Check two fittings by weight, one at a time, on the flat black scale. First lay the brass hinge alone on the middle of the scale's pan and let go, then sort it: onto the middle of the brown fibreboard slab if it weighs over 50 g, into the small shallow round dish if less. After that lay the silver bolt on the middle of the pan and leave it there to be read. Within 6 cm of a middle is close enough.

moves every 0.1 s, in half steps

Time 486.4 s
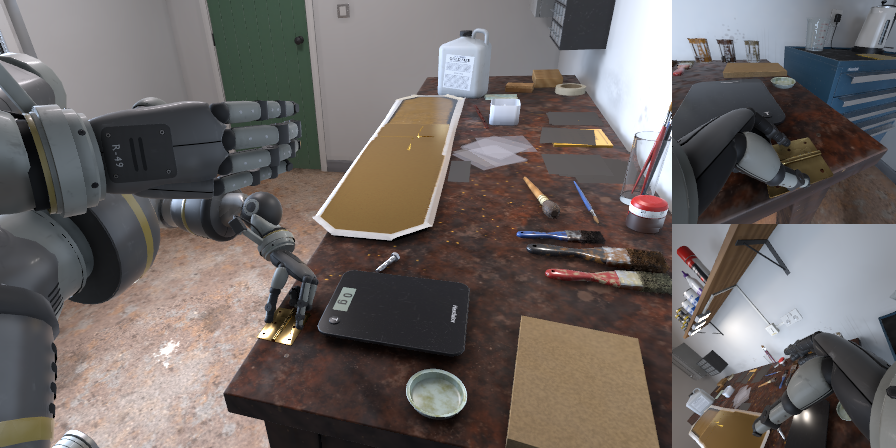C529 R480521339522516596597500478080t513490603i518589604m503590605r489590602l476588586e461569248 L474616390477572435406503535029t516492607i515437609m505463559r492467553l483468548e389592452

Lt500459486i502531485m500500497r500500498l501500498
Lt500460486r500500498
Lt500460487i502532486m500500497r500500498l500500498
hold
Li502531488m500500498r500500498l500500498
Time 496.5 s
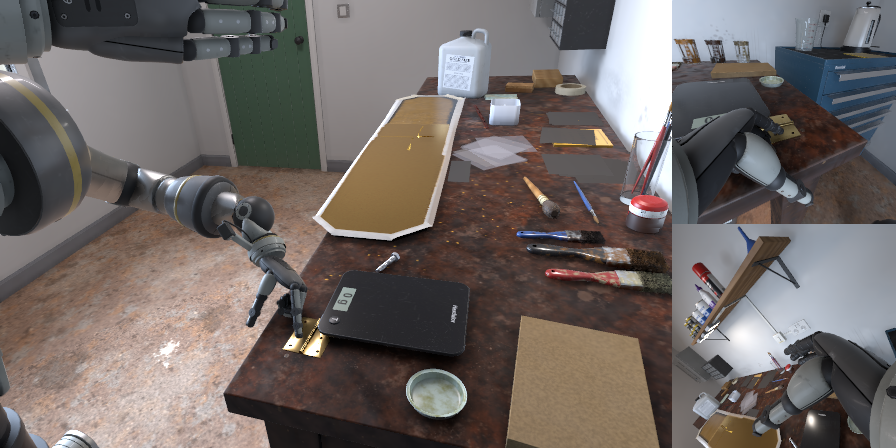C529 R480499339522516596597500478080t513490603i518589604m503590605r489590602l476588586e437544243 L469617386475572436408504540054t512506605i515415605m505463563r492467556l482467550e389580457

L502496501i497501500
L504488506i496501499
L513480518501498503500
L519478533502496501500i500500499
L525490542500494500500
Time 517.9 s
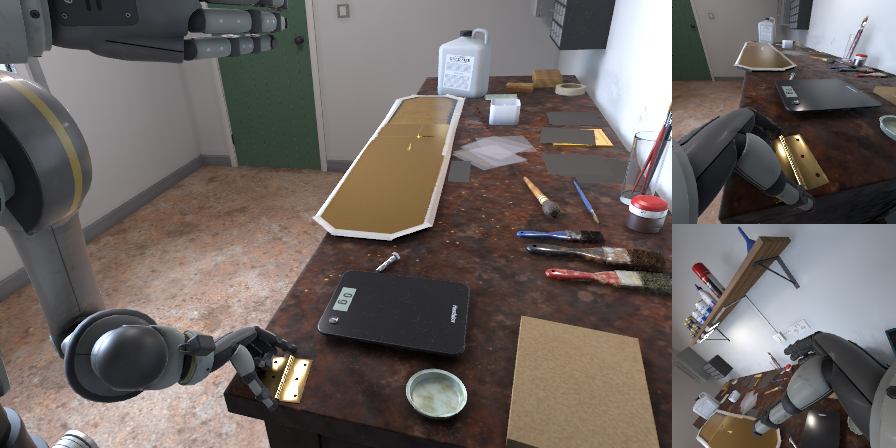C529 R480499339522516596597500478080t513490603i518589604m503590605r489590602l476588586e437544243 L475617362569572488481502402060t512510603i513412604m505463562r492467555l482467550e387620392

Lt500491502i500504501
L503502499t500490502i500505501
Lt500496501i500504500
Lt500498501i500499500
Lt499490502i500505501m500500499r500499499l500500499
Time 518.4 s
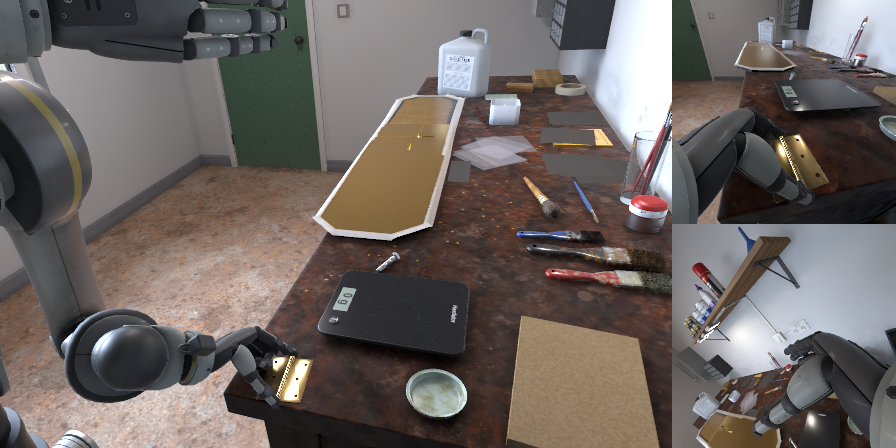C529 R480499340522516596597500478080t513490603i518589604m503590605r489590602l476588586e437544243 L475617361569572488481502402053t513506604i513419606m505463562r492467555l482467550e388620392

Lt499480502i500513502m500500497r500500498l500500498
Lt499475501i500520502r500500497
Lt499478501i501521502m500500497l501500498
Lm500500497r500500498l501500498
Lr500500498
Lm500500497r500500498l500500498
Lr500500498l500500498
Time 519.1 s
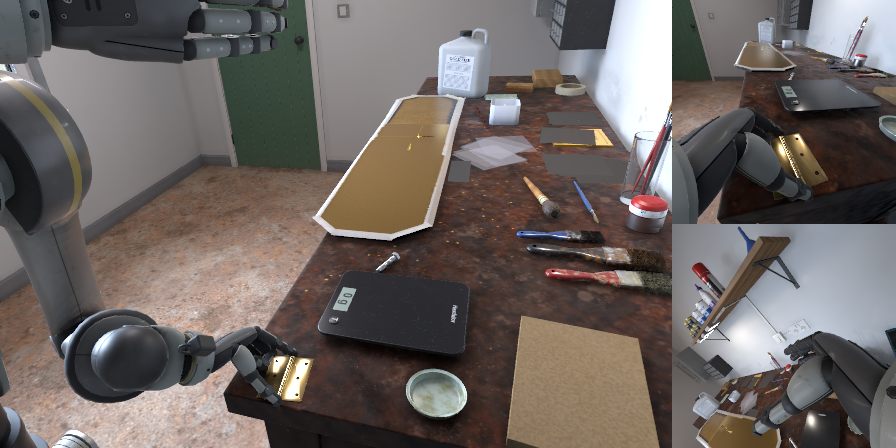C529 R480499339522516596597500478080t513490603i518589604m503590605r489590602l476588586e437544243 L475617361569572488481502402049t514503605i513419606m506463556r492467551l483467546e388620392

hold
Lm500500498r500500498l500500498
hold
hold
Lm500499498r500499499l500499499
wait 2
L500496500
L500488500r499499499l500499499
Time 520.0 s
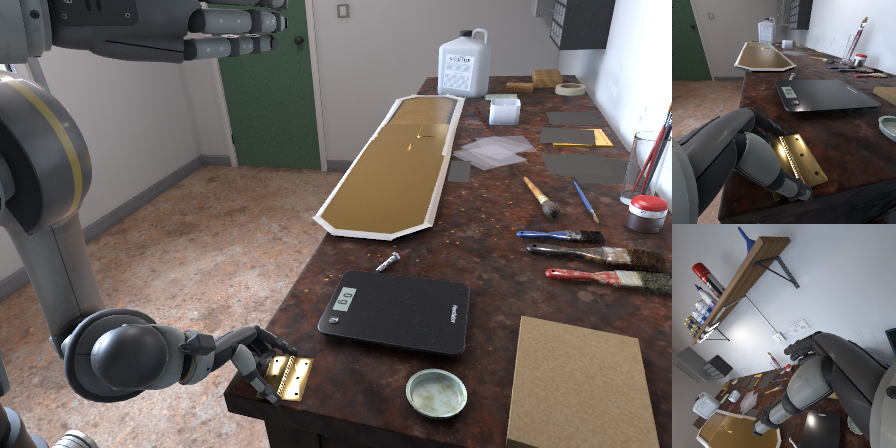C529 R480499339522516596597500478080t513490603i518589604m503590605r489590602l476588586e437544243 L475617361569572488481502402049t513502605i513419606m506462552r492466548l482466543e388620392

L502476501
L504470501t501484500
L506466502t501484496i500513496r500499500
L506470502t500515498i499505498m500502510r500501508l501502507
L504482501t499517499i500516498e517502496
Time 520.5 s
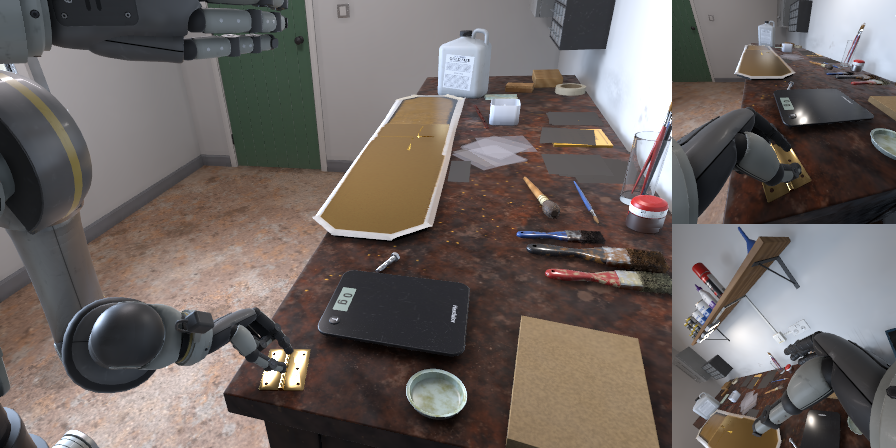C529 R480499339522516596597500478080t513490603i518589604m503590605r489590602l476588586e437544243 L476608362569572488481502402016t513483605i513446606m506464557r492466551l482466546e391621388

L502494501t499515500i500507500r500501507
Lt500501500i501508499
Lt500494500i501506499l500500501
Lt500491500
Lt500492500
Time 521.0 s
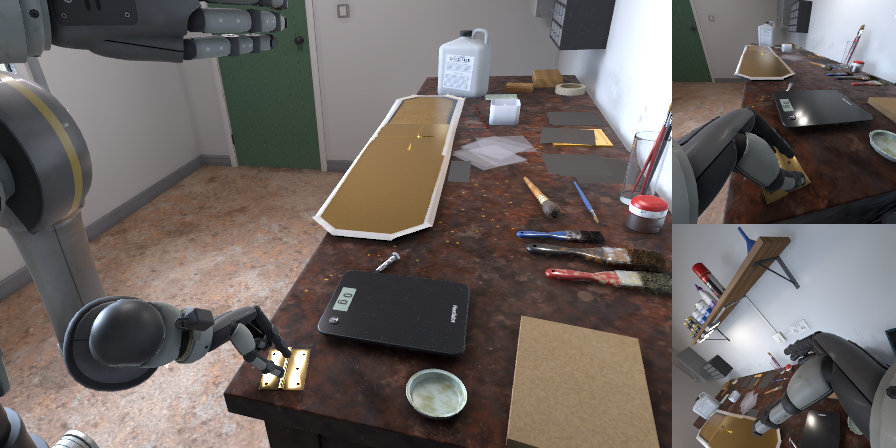C529 R480499339522516596597500478080t513490603i518589604m503590605r489590602l476588586e437544243 L476608362569572488481502402013t513487605i514458605m506464562r492466555l482467550e392621388

Lt500492500
Lt500492500
Lt500492500
Lt500492500
Lt500493500
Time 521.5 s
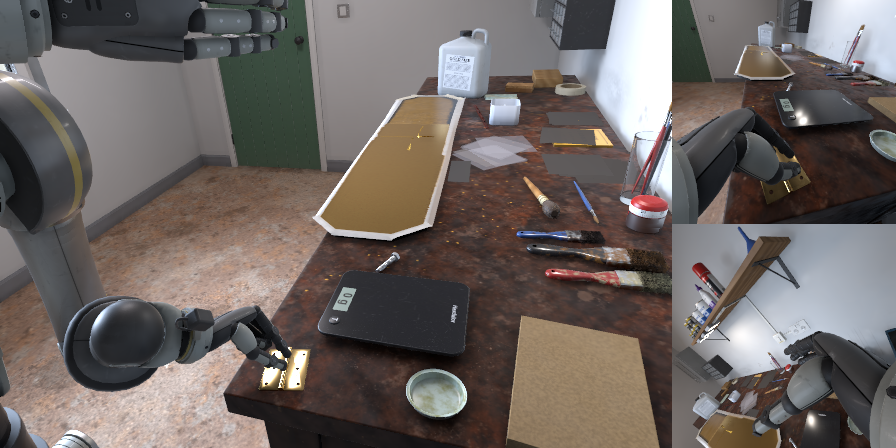C529 R480499339522516596597500478080t513490603i518589604m503590605r489590602l476588586e437544243 L476608362569572488481502402002t513475605i514458605m506464562r492466555l482467550e392621388

L500498500t500493500
R496488500e493486502 L500486500t500493500e501492498
R492468503499500497500e482468502 L500470500499500497500t500493500e501476498
R492458503e473458503 L498460499t500493500e499464502
R498468499500500500500e473466503 L497468501500500500500t500494498i500505498e497464501
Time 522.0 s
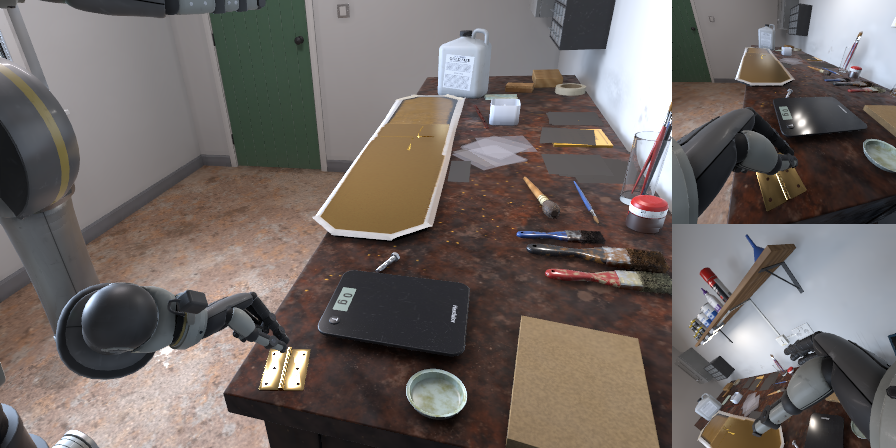C529 R478491340522517596597498478080t513490603i518589604m503590605r489590602l476588586e434538244 L476601362570571488481502402000t513467605i514457606m506464562r492466555l482467550e393617388

R508488495501500503500e482482502 L500486500501500503500t501486494i502514494m500500498r500500498l500500498e497476501
R515504495 L503500499t502484493i503516493m500500497e498492499
Lt501494498i501506498r500500497l501500498
R499498502500500500500 Lt501496499i499504499m500500497l501500498
L500498500500500500500m500500497r500500498
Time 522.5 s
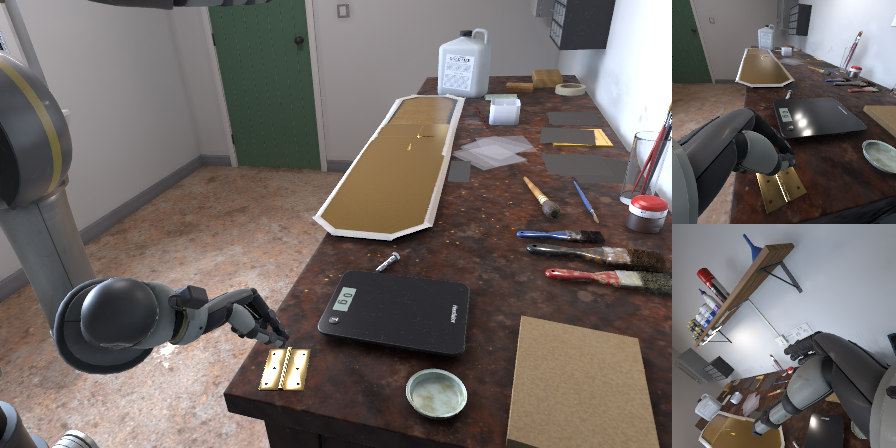C529 R480491339522516596597500478080t513490603i518589604m503590605r489590602l476588586e432536244 L476601362569572488481502402000t512466605i515458605m506464558r492466552l483467547e392614388

Lt501496498r500500498l500500498
Lt501497498i500502499
Lt500505501i499490503m500500501
R500500500 Lt500519502i497471503m500500503r500500501l500500501
Lt499534501i498460501m500500504r500500503
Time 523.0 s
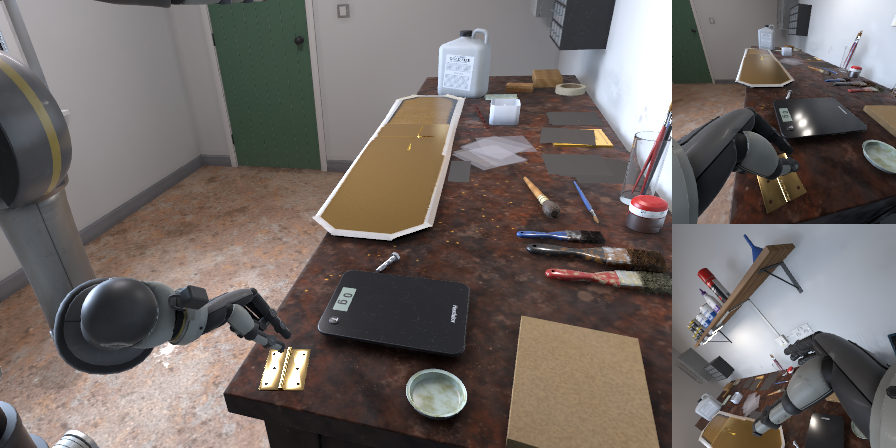C529 R480491340522516596597500478080t513490603i518589604m503590605r489590602l476588586e432536244 L476601362569572488481502402010t512477606i514444608m506464559r492466551l482467546e392614388

Lt501534499i499463498m500500504
Lt501528496r500499503l500500501
Li500486496r500500502l500500501
Ll500500501
Lr500500501l500500501
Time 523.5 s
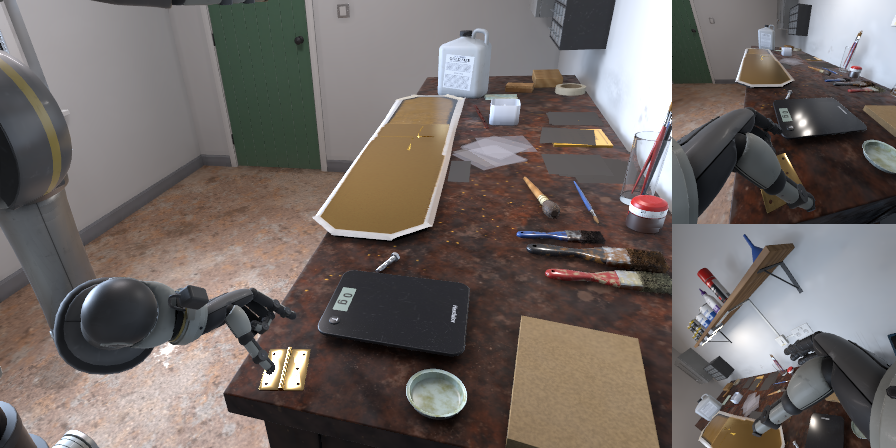C529 R480491339522516596597500478080t513490603i518589604m503590605r489590602l476588586e432536244 L476601362569572488481502402059t513511603i513414605m506464562r492466555l482467548e392614388

Lt500501500l500500501
Ll500500501
Ll500500501
hold
L500500500499502502500t500498501i500502501l501500501
L504502500502514507500t500494501i500505499
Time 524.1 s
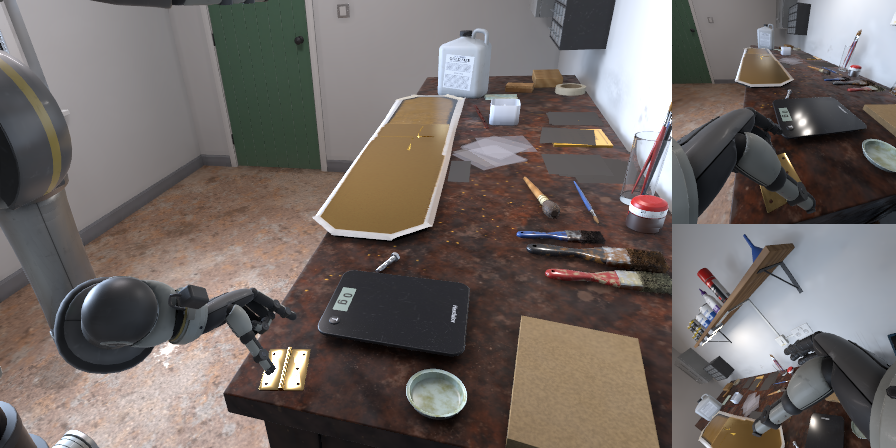C529 R480491339522516596597500478080t513490603i518589604m503590605r489590602l476588586e432536244 L476601362568573487479502402058t513510603i513415605m506464562r492466555l482467550e392614388

L511504498504526512500t500492501
L513506499505530515500t500495501i500504497
L513504499505530515500
L511504500505530515500e522496532
L510504502507530515500
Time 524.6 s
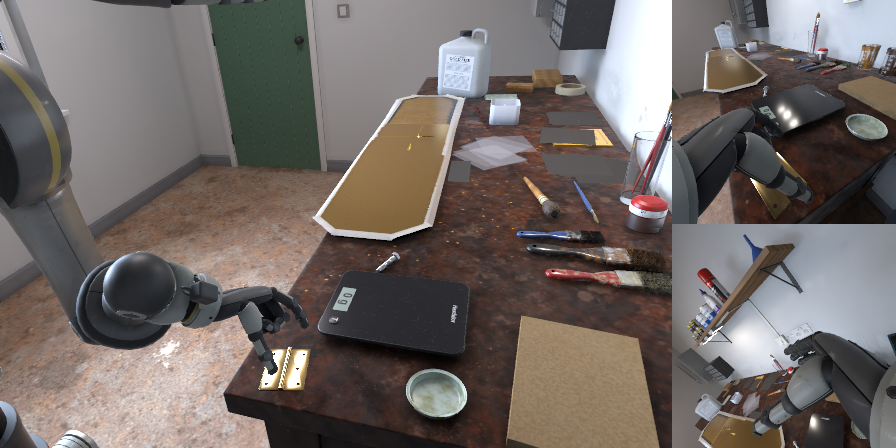C529 R480491339522516596597500478080t513490603i518589604m503590605r489590602l476588586e432536244 L479603361551582474453502412049t513504605i513421603m506464562r492466555l482467550e396613395

L509504504508530514500t500498498
L509504504508530514500t500497498i499501500
L507504503510530512500t500495501i500506500r500500499l500500499
L507504505510530512500t500501500i499500500r500501500l499500500
L505506504510530512500t500499500i500501500r500501500l500500501
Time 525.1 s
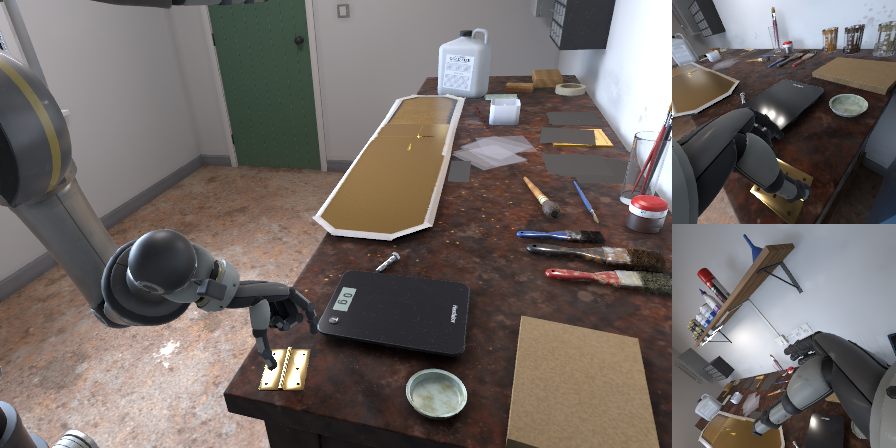C529 R480491339522516596597500478080t513490603i518589604m503590605r489590602l476588586e432536244 L480604362533590469430501429045t513501605i512423603m506464562r492466555l482467550e402612402

L505506504511530511500t498501498i500497500r500500501l500500501
L505504504513530511500t499500498e525488535
L503504503514530509500t500500498
L501506503514530509500
L501506503514530509500t500500499
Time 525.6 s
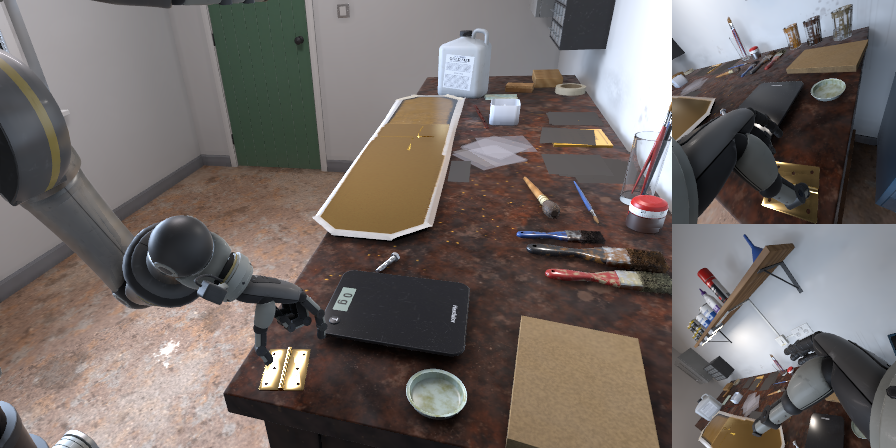C529 R480491339522516596597500478080t513490603i518589604m503590605r489590602l476588586e432536244 L481606363515595474413501452045t512500602i513421603m506464562r492466556l482467550e407609411

L501506503514530508500
L499506504515530506500
L495506502515530506500
L495506502515530506500t501500500
L495506502515530506500
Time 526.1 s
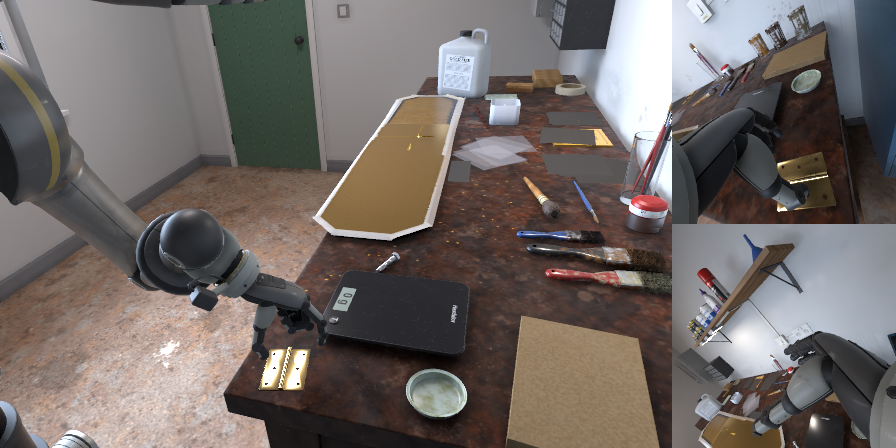C529 R480491339522516596597500478080t513490603i518589604m503590605r489590602l476588586e432536244 L479607364504599485402500478045t512500602i513421603m506464562r492466556l482467550e412605419

L493506502514530503500e517482534
L491508501515530501500
L489508502515530501500
L486508503513526501500
L483508504511520500500
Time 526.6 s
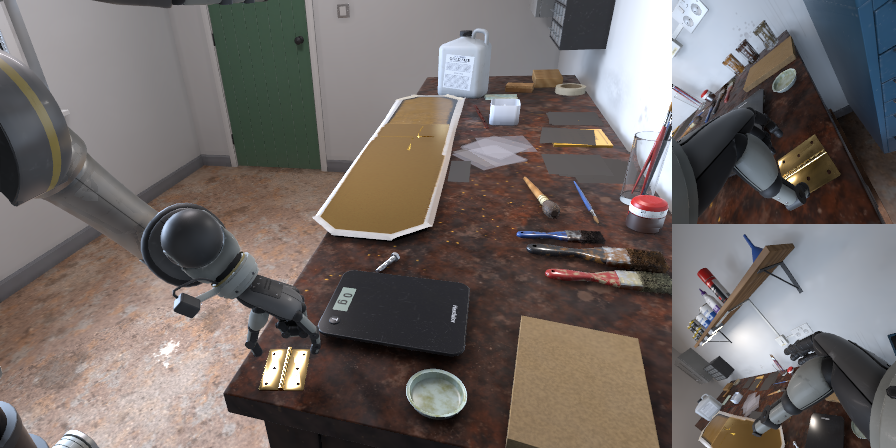C529 R480491339522516596597500478080t513490603i518589604m503590605r489590602l476588586e432536244 L477609365500600497400500503045t513500602i513421603m506464562r492466556l482467550e414601427

L490506503506512500500
hold
L500500500
hold
L500502500t500498497i500502497
L500508500t500495494i500504494
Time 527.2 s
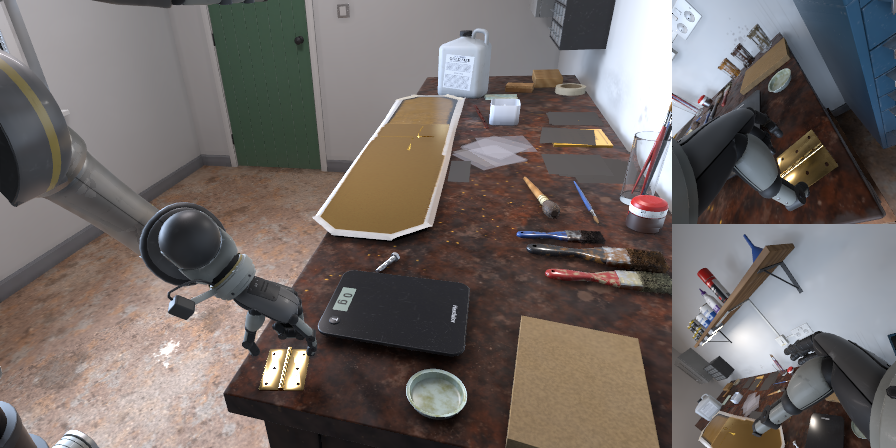C529 R480491339522516596597500478080t513490603i518589604m503590605r489590602l476588586e432536244 L475610365500600500400500508043t513499600i513423601m506464562r492466556l482467550e414600429

L500516500i500504494
L502518501t500496500i500503500r500500499l500500499
L502518501t500499499i500501499
L500516500t500500499
L501512498
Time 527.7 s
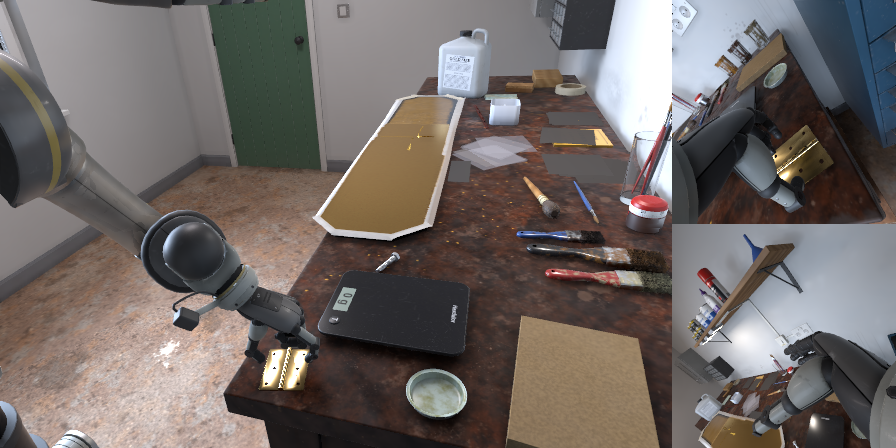C529 R480491339522516596597500478080t513490603i518589604m503590605r489590602l476588586e432536244 L476615365500600500400500508037t513495596i513427597m506464562r492466555l482467550e412600429

Ll500500501
hold
hold
L500504500t500498498i500501498
L500508500t500497500i500503500l501500499
L500512500t500499499i500500499l501500500
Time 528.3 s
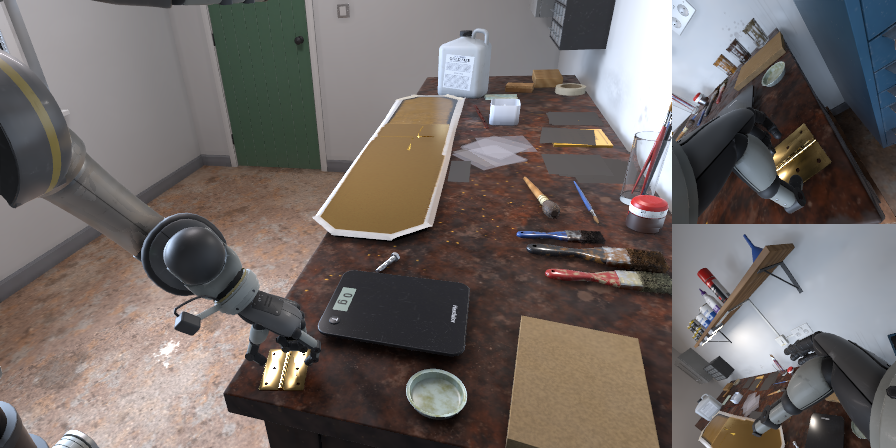C529 R480491339522516596597500478080t513490603i518589604m503590605r489590602l476588586e432536244 L476616365500600500400500508034t513493595i513428596m506464562r492466555l482467550e411600429

L500512500t500499500i500501500
L500512500t500496500i500504499m500500499r500500499l500500499
L500510500t500500499i500500499m500500501r500500501l499500500
L500510500t500499500i500501499m500499500r499500500l500500499
Lt501501499i500498499m500500501r500500501l500500501
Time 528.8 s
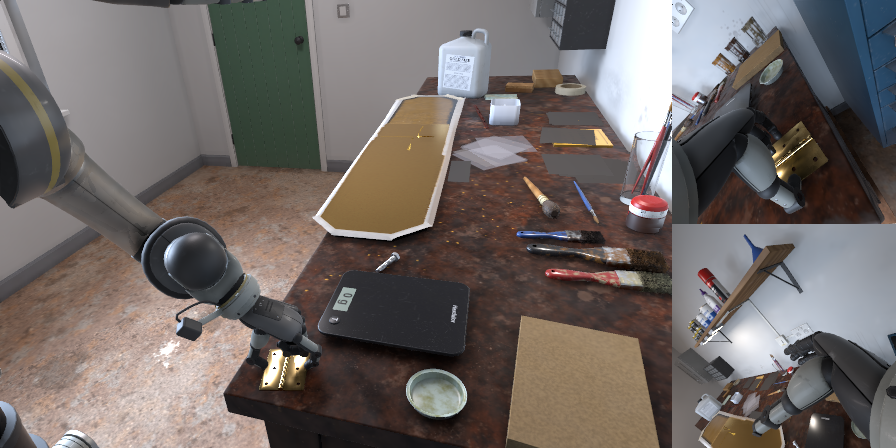C529 R480491339522516596597500478080t513490603i518589604m503590605r489590602l476588586e432536244 L476618365500600500400500508034t512493593i513429595m506464562r491466555l482467550e410600429

L499508502
hold
Lt501501501
hold
Lt500503503i500499502
L498498499t500504504i500498503
L498490499t500504504
L497492501t500505504
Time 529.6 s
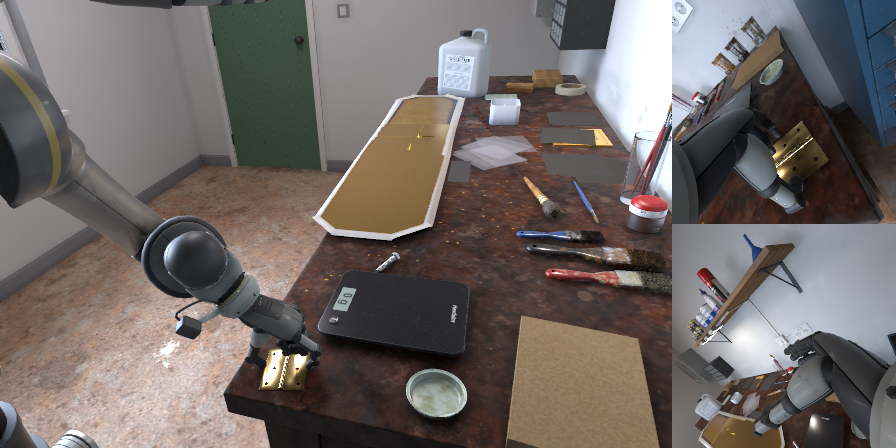C529 R480491339522516596597500478080t513490603i518589604m503590605r489590602l476588586e432536244 L476618365499600500400499508038t513496596i513426597m506464563r492466556l482467551e410600429

L497496501t500501501
L498502499t500499500
L500506500
L500508500
L500506500
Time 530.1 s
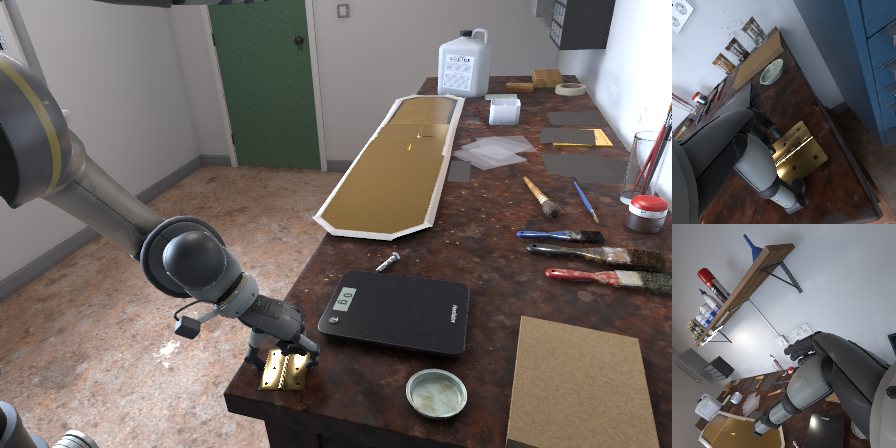C529 R480491339522516596597500478080t513490603i518589604m503590605r489590602l476588586e432536244 L475618365500600500400500508039t513496597i513426597m506464562r492466556l482467551e410600430

hold
hold
L500506500t500498498i500502498
L500508500t500495495i500505494
Lt500495495i500503497
Lt500498499i500501500
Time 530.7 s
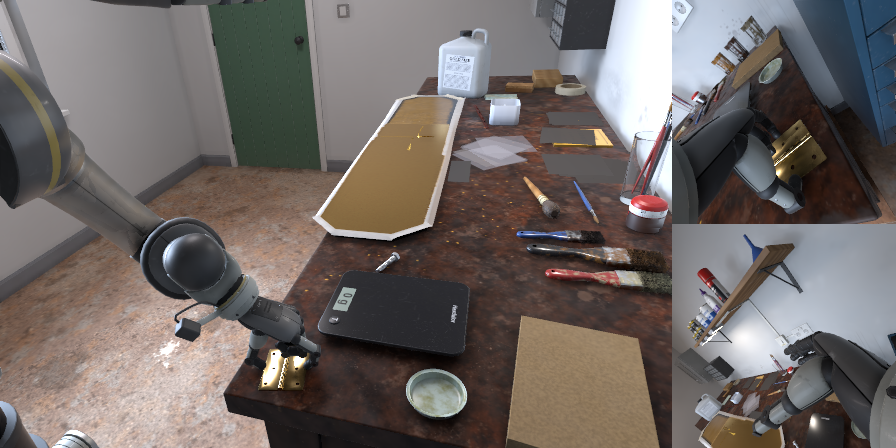C529 R480491339522516596597500478080t513490603i518589604m503590605r489590602l476588586e432536244 L475619365500600500400500508035t513493593i512427593m506464562r492466556l482467551e409600430

Lt500497502i501506501m500500499r500500499l500500499
L500504500t500494502i501509501m500500497r500500497l500500498
L500504500t500493501i501509500l501500498
Lt500491498i501511497m500500497l501500498
Lt500490498m500500497r500500498l501500498
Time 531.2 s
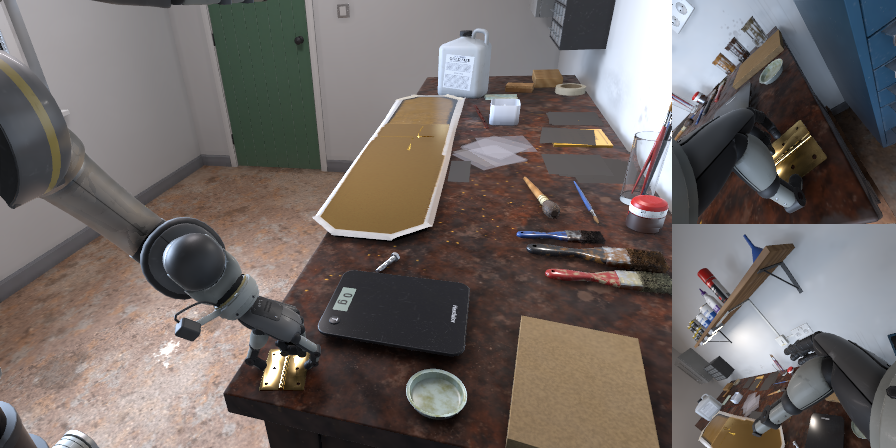C529 R480491339522516596597500478080t513490603i518589604m503590605r489590602l476588586e432536244 L475618365500600500400500508035t513493594i512428594m506464560r492466553l482467548e409600430

Lt500489498i502512497r500500498
hold
Lm500500497r500500498l500500498
hold
L500500500
L500494500m500499498r500500498l500500498
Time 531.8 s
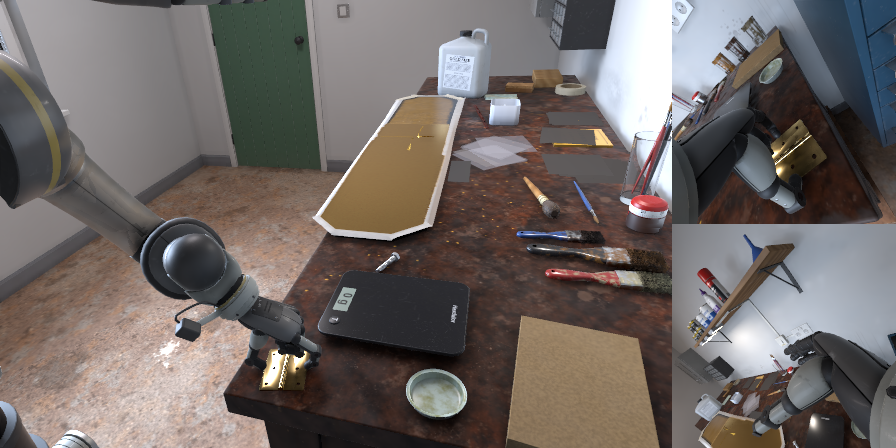C529 R480491339522516596597500478080t513490603i518589604m503590605r489590602l476588586e432536244 L475619365500600500400500508035t513493593i513428594m506464555r492467550l482467545e409600430

L500486500
L500482500
L500482500
L500482500m500499499r500499499l500499499
L500488500
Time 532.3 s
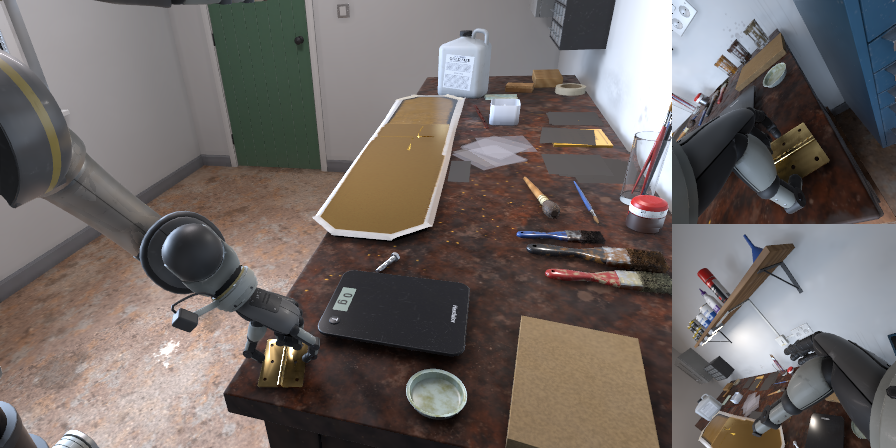C529 R480491339522516596597500478080t513490603i518589604m503590605r489590602l476588586e432536244 L475615365500600500400500508036t513493593i513428594m506462553r492467548l482467544e411600429

hold
hold
L506490502r499499499l500499500
L513482505
L522476510500498500500
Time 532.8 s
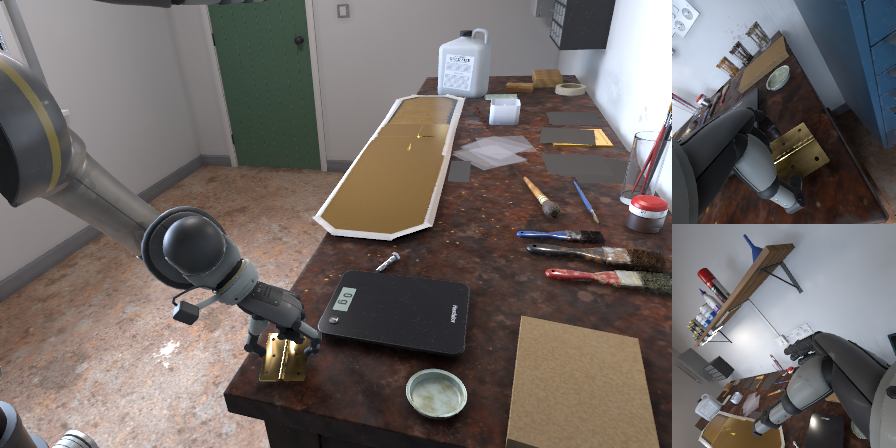C529 R480491339522516596597500478080t513490603i518589604m503590605r489590602l476588586e432536244 L477612366500600500400500508036t513493593i513428594m506462553r492465547l482465543e413600429

L532474517500496500500
L546474524500494500500
L559476531500492500500
L568480535500490500500
L574484537500490500500
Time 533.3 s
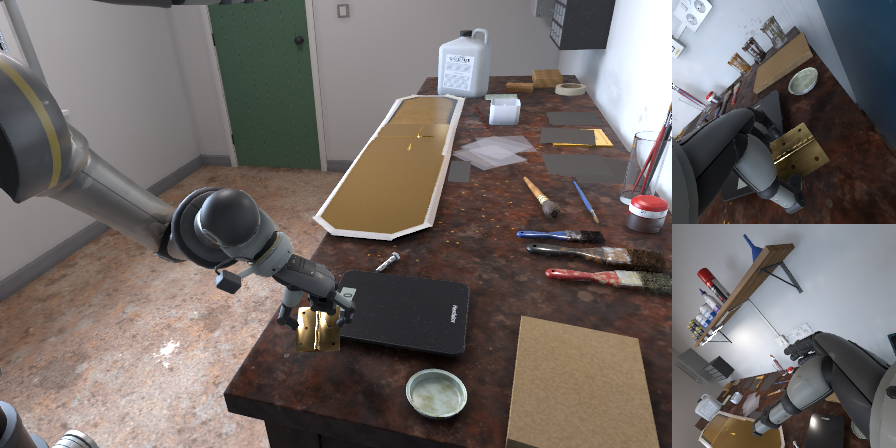C529 R480491339522516596597500478080t513490603i518589604m503590605r489590602l476588586e432536244 L490606373500600500400500501036t513493593i513428594m506462553r491465547l482465543e422597429

L576490537500490500500e538480502
L576496537500488500500
L575504539501488498500
L574510537501490498500
L568516535500492500500
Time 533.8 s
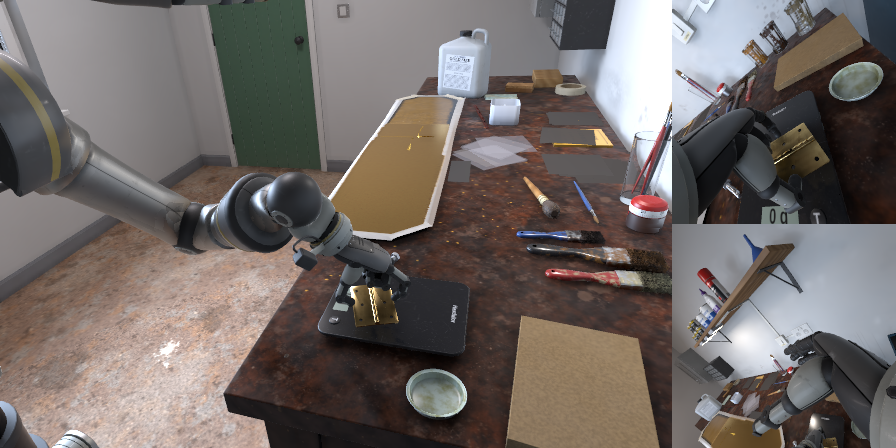C529 R480491339522516596597500478080t513490603i518589604m503590605r489590602l476588586e432536244 L510606383500600500400500491036t513493593i513428594m506462553r491465547l482465543e431593428

L560520529500494500500
L543524523
L528524515
L516522508
L509518504
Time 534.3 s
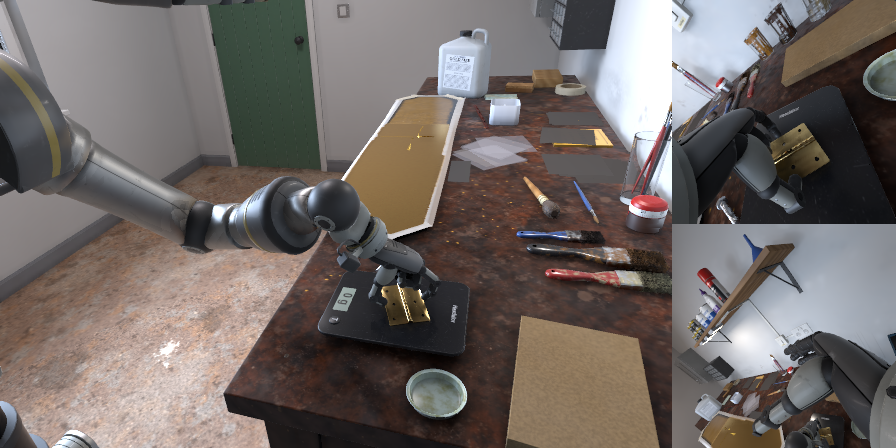C529 R480491339522516596597500478080t513490603i518589604m503590605r489590602l476588586e432536244 L521612389500600500401500489036t513493593i513428594m506462553r491465547l482465543e434592427

L504516501
L502512501
hold
hold
Lt501492499i500509498r500499500
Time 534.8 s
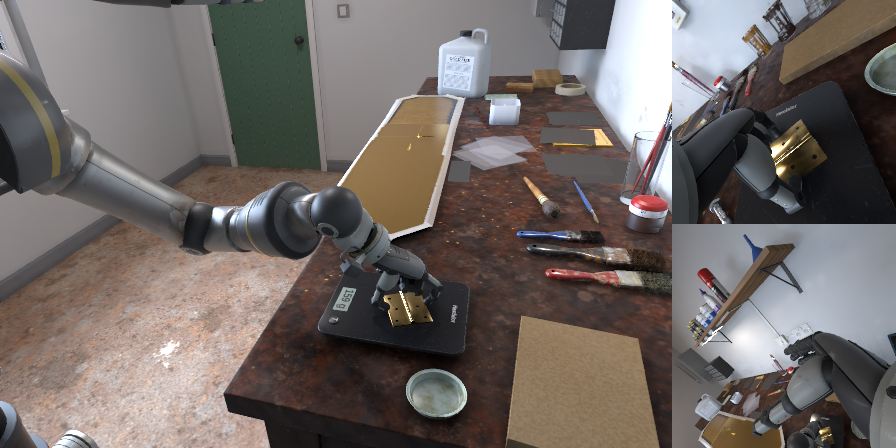C529 R480491339522516596597500478080t513490603i518589604m503590605r489590602l476588586e432536244 L522614389500600500401500489036t513493593i513428594m506462553r491465547l482465543e433593426

L500500500t500497500i500503500
L500498500t500501500i500500501r500501500
Lt500501501i500499501r500501500
L500496500t500502502i501498502
L500496500t500502502i500498502
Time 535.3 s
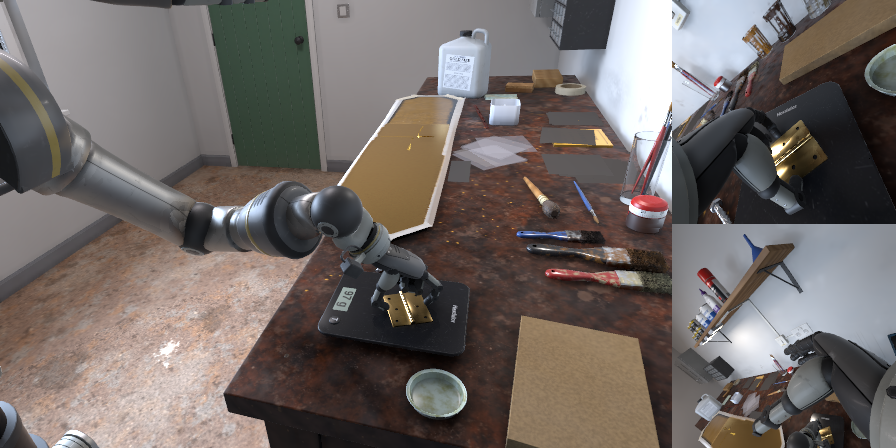C529 R480491339522516596597500478080t513490603i518589604m503590605r489590602l476588586e432536244 L522614389500600500401500489038t513494594i513427595m506462553r491465547l482465543e433593426

L500490500t500502503m500501503r500500502l500500501
L500486500t500501501m500501506r500501503l501502503
L500480500m500502506r500501506l500502504
L500478500m500501506l500501502
L500482500m500500504l500500501
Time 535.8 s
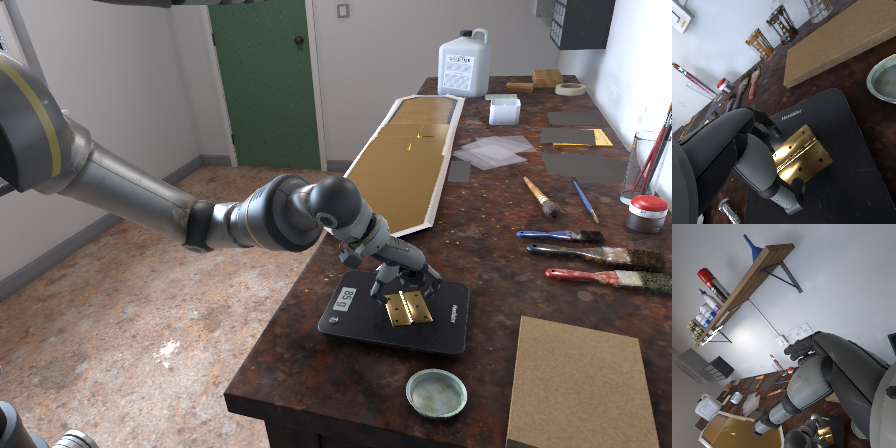C529 R480491339522516596597500478080t513490603i518589604m503590605r489590602l476588586e432536244 L522610389500600500401500489039t513496596i513426596m506464559r492467552l482467547e435591427

L500488500r500500502l501500501
L500494500m500500502r500500502
L500498500l500500501
Ll500500501
Ll500500501
Ll500500501
Ll500500501
Ll500500501
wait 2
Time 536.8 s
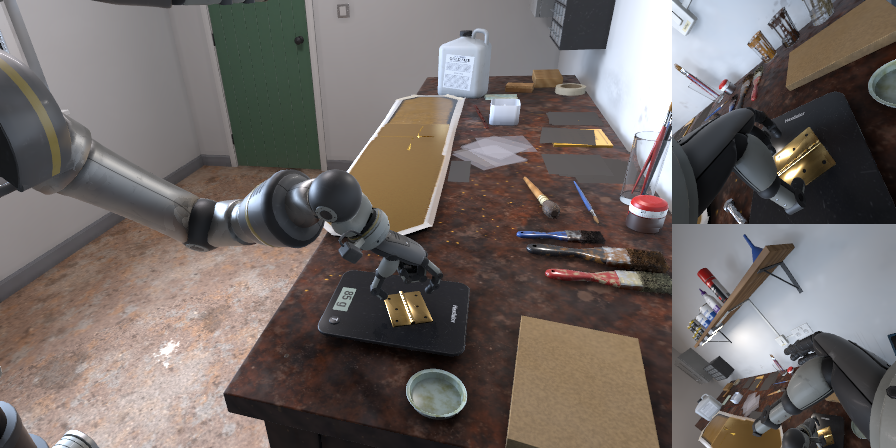C529 R480491339522516596597500478080t513490603i518589604m503590605r489590602l476588586e432536244 L522608389500600500401500489039t513496596i513426596m506464562r492467555l482467549e435591427

L500508500l501500501
L500514500
L500518500
L501518498
L501516498
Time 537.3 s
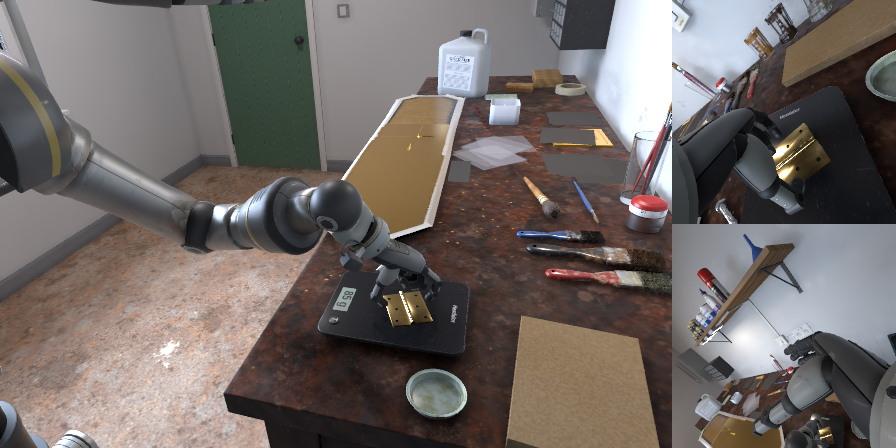C529 R480491339522516596597500478080t513490603i518589604m503590605r489590602l476588586e432536244 L522611389500600500401500489039t513496596i513426596m506464563r492467555l482467550e434592426

L500514500
L500510500
L500506500
L500504500
hold
